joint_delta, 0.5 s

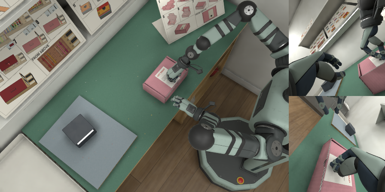R joints 116 22 54 96 27 -5 -63, 537 -15 880, 1 0 -100, 60 80 1, 0, tips 10 37 101, 19 38 104, 2 42 106, -10 42 102. L joints 125 24 31 143 19 96 -12, 474 118 948, 74 -17 -64, -66 -5 -75, 17, tips 13 -25 105, 20 -54 105, 5 -54 105, -9 -34 55. Torso joints 660. Base. Camera 358 595 2119, 21 -34 -92, -90 -43 -4

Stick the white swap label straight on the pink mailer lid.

R495498498498497503498500t501500500i501502501m500499500 L494498502496497502496500t500500500i500500500m500500500r500500500 B500500500
